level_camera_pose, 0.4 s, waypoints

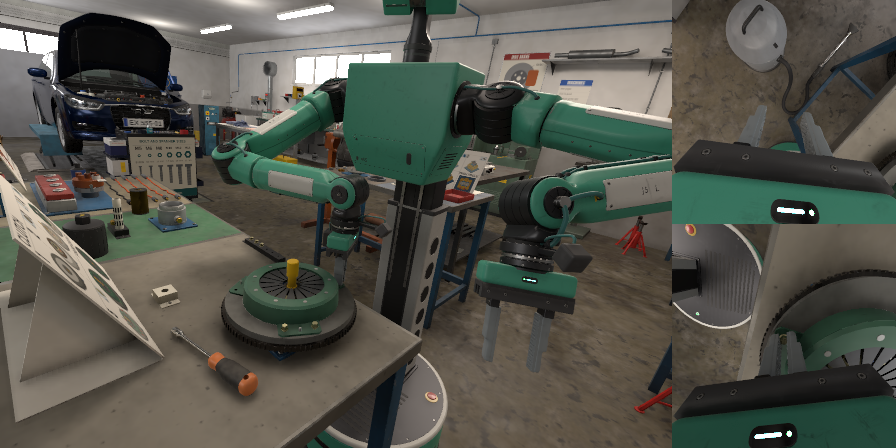R 42 373 696, 0 100 0, -28 0 -96, 9. L 264 293 366, -8 94 -33, -97 1 26, 46. Base. Camera 445, 3 33 94, 100 -9 0
R511593424500600500472500404009 L566573341492594467403501526046 B500500500

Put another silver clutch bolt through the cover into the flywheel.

R511592424500600500472500404000
